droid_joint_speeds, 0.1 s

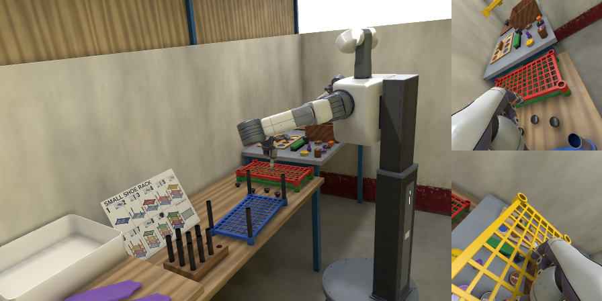R joints 32 71 -19 102 66 -72 17, 550 -449 352, 0 1 -100, 100 2 0, 34, tips 16 11 124, 15 75 125, 6 45 63, -10 43 56, -22 42 51. L joints 74 63 -99 121 68 -38 6, 443 165 211, 1 0 -100, -54 84 0, 71, tips 14 12 123, 16 -106 124, 6 -44 76, -10 -41 66, -21 -39 60. Torso joints 707. Base. Camera -705 1458 848, 73 -62 -30, -67 -74 -10

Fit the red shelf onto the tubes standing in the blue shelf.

[0.01, -0.01, 0.00, 0.00, 0.00, 0.00, 0.00, 0.80, 0.000, 0.000, 0.000, 0.000, 0.000, 0.000, 0.000, 0.000, 0.000, 0.000, 0.000, 0.000, 0.000, 0.000, 0.000, -0.07, -0.14, 0.05, -0.06, -0.28, -0.04, 0.39, 0.40, -0.005, -0.052, 0.009, -0.004, 0.054, 0.010, 0.002, 0.000, -0.009, 0.000, 0.000, 0.000, 0.000, 0.000, 0.000, 0.000, 0.000, 0.000, 0.00]
